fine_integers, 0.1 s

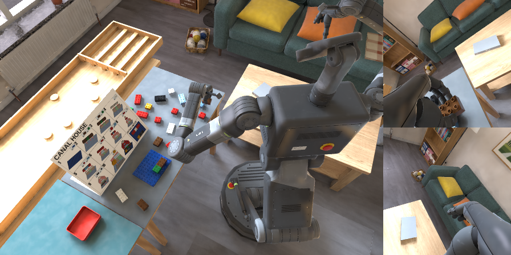R 454 -182 421, 0 0 -100, 100 0 0, 96, tips 15 -12 123, 21 106 124, 4 106 125, -13 107 122, -28 104 102. L 377 331 66, 1 0 -100, -92 40 0, 25, tips 15 -28 124, 23 -68 125, 5 -67 125, -10 -41 60, -21 -40 55. Base. Camera -508 416 1207, 53 1 -85, -5 -100 -4
45369,-18223,42095,-22188,-22191,-30,9600,1494,-1202,12307,2112,10564,12424,395,10633,12532,-1255,10668,12163,-2815,10436,10223,37695,33055,6583,-17204,26221,-32,2513,1526,-2753,12370,2297,-6793,12513,545,-6738,12456,-957,-4054,6030,-2108,-3962,5467,0,0,0

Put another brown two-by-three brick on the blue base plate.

45266,-18186,42132,-22211,-22206,-47,9600,1492,-1200,12307,2112,10562,12425,393,10631,12533,-1256,10666,12164,-2815,10434,10224,32237,37092,7499,-19425,24623,-36,1062,1826,-6253,10870,2097,-4793,11913,545,-4938,11756,-960,-4062,5790,-2087,-3995,5320,-3,-3,1
